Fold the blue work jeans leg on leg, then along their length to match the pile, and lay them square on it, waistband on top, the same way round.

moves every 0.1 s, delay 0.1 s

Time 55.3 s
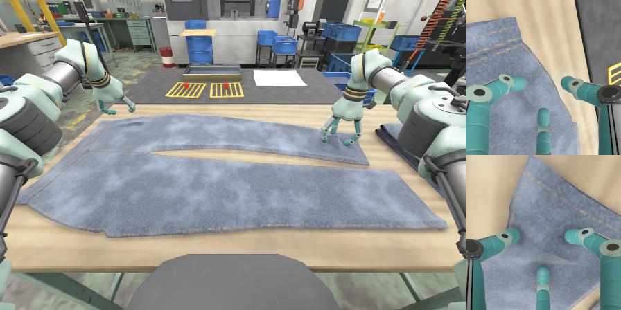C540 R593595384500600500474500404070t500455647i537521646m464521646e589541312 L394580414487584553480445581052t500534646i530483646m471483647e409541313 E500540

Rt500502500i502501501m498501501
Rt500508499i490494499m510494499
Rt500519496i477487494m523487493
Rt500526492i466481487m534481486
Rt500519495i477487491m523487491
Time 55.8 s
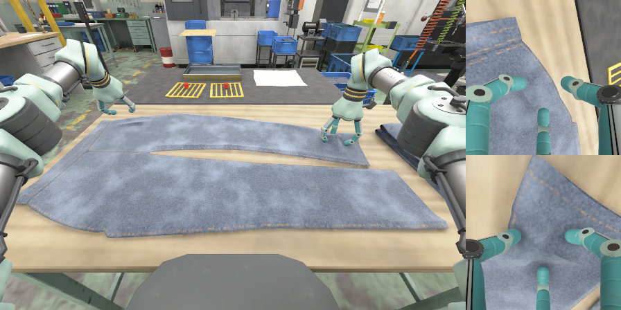C540 R593596383500600500474500404045t500467644i525514643m475514643e589541313 L394580414487584553480445581052t500534646i530483646m471483647e409541313 E500540

Rt500508499i492495499m508495499
Rt500500503i503502505m497502505
Rt500497504i506503506m495503506
Ri505503504m495503504
Rt500495502i507504504m493504504
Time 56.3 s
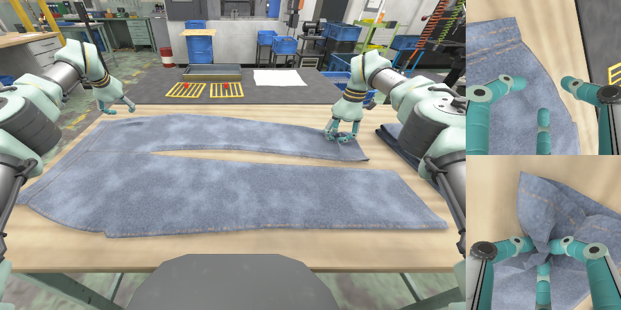C540 R593596383500600500474500404020t500478644i514508642m487508642e589541312 L394579414487584553480445581052t500534646i530483646m471483647e409541312 E500540

Rt500467504i494497500m505497500
Rt500493499i466481489m534481489
Rt500501498i468482490m532482490
Rt500508497i484491495m516491495
Rt500498501i507511500m492511500
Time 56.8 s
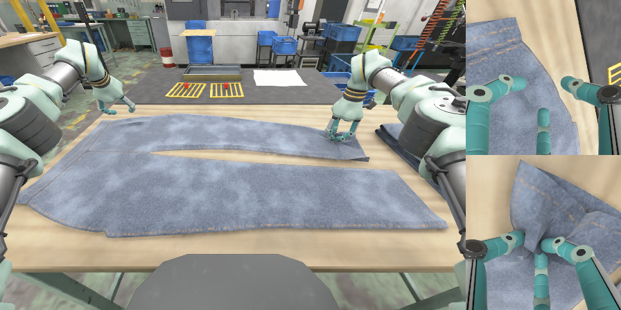C540 R593595384500600501474501404016t500470644i508496647m493496647e589541313 L394579414487584553480445581052t500534646i530483646m471483647e409541313 E500540

Rt500492503i521521500m479520500
Rt500493502i525523500m475522500
Rt500495501i528520500m472520500
Rt500496501i523516499m477516499
Rt500496501i518511499m482512499
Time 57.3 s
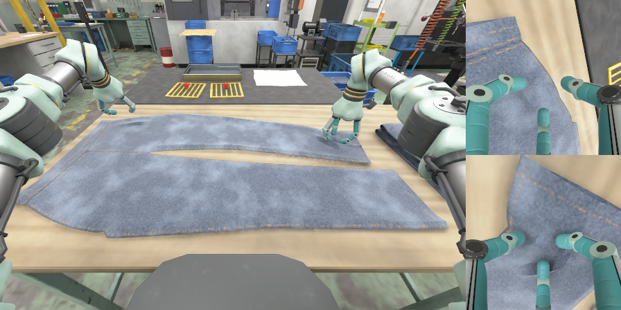C540 R593595384500600501474501404055t500464646i530518645m470518645e589541312 L394580414487584553480445581052t500534646i530483646m471483647e409541312 E500540

Rt500498501i507504501m493504501
Rt500508498i487491499m513491499
Rt500518495i471482494m529482494
Rt500526490i463478486m537478486
Rt500520492i473484488m527484488
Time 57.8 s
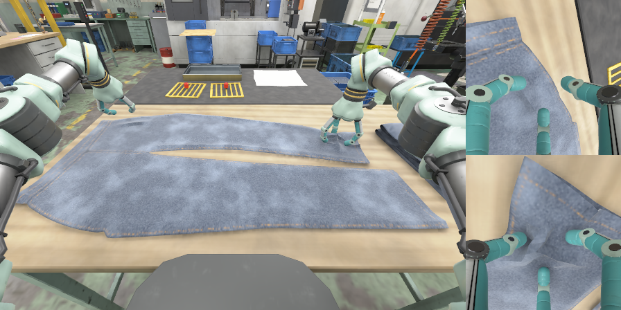C540 R593596384500600501474500404036t500475643i523513642m477513642e589541312 L394580414487584553480445581052t500534646i530483646m471483647e409541312 E500540

Rt500509498i489493497m511493497
Rt500501502i499500503m501500503
Rt500493504i508505506m492505506
Rt500483505i517510508m483510508
Rt500482504i520511507m480511507
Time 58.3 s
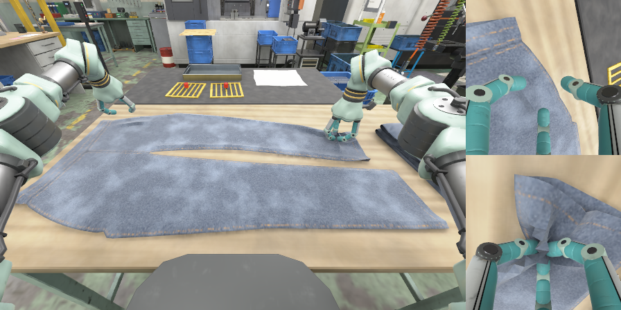C540 R593596383500600500474500404014t500483642i512507641m488507641e589541312 L394579414487584553480445581052t500534646i530483646m471483647e409541312 E500540

Rt500458505i497498501m503498501
Rt500475504i480489491m520488491
Rt500495501i468482481m531482481
Rt500514497i473485483m527485483
Rt500518495i481490489m520490489
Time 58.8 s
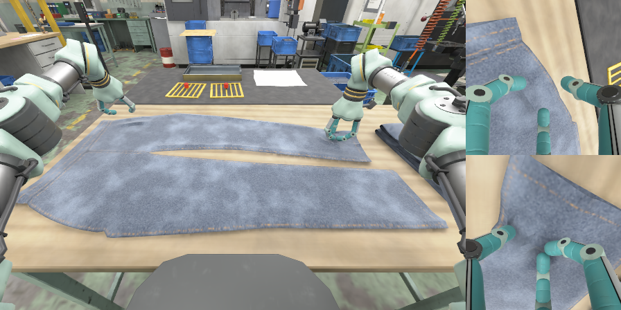C540 R593595384500600501474501404022t500454648i505500637m494499637e589541312 L394580414487584553480445581052t500534646i530483646m471483647e409541313 E500540

Rt500511499i525518509m475518509
Rt500508501i524517509m476518509
Ri522516507m477516507
Rt500504501i510509502m490509502
Rt500502501i506507502m494507502
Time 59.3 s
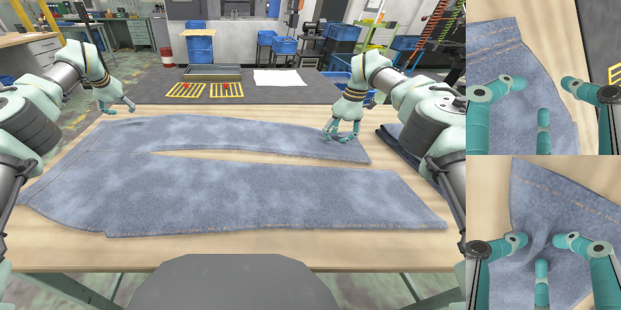C540 R593595384500600501474501404040t500470646i524512645m476511645e589541312 L394580414487584553480445581052t500534646i530483646m471483647e409541312 E500540

Ri506506502m495507502
Rt500500501i506505502m494506502
Rt500501500i504503502m496504502
hold
Rt500504499i500499500m500499500
Rt500509497i493494497m507494497
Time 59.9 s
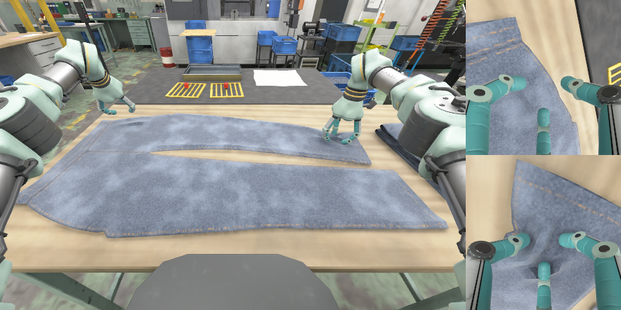C540 R593595384500600501474501404044t500472647i526516646m474516646e589541312 L394580414487584553480445581052t500534646i530483646m471483647e409541313 E500540

Rt500513496i487491495m513491495
Rt500510496i487492495m513492495
Rt500504499i494496499m506496499
Rt500500501i500500501m500500501
Rt500498502i503502502m497502502
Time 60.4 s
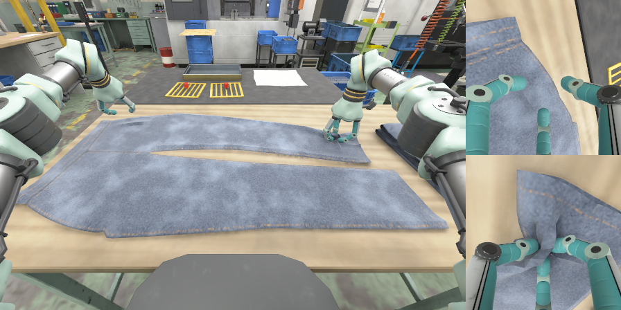C540 R593596383500600500474500404017t500484643i514508642m486508642e589541312 L394580414487584553480445581052t500534646i530483646m471483647e409541312 E500540

Rt500498502i503502502m496502502
Rt500498502i504502502m496502502
Rt500497502i504502502m496502502
Rt500499501i501501501m500500501
Rt500507497i491495496m510495496
Rt500516492i480489489m520489489
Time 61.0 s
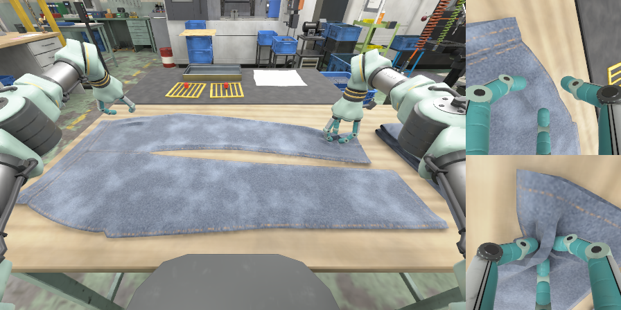C540 R593596383500600501474500404019t500484644i516509644m485509644e589541312 L394580414487584553480445581052t500534646i530483646m471483647e409541312 E500540

Rt500519490i477487485m523487485
Rt500512494i485491491m514492491
Rt500515492i483490489m518489488
Rt500516491i482489488m519489487
Ri481489487m519488486
Rt500517490i480488486m520488485
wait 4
R499498496
R499496496502500499500
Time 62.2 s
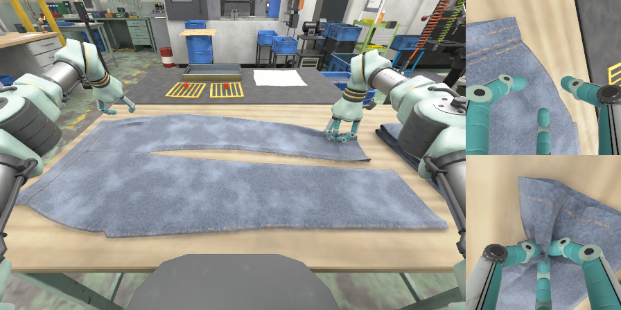C540 R593596383500600500474500404005t500490643i509506642m491506642e589541312 L394580414487584553480445581052t500534646i530483646m471483647e409541312 E500540

R499492495504501499500
R499487493506502498500
R499484492507502498500
R498483492507502498500
R498483493507502498500
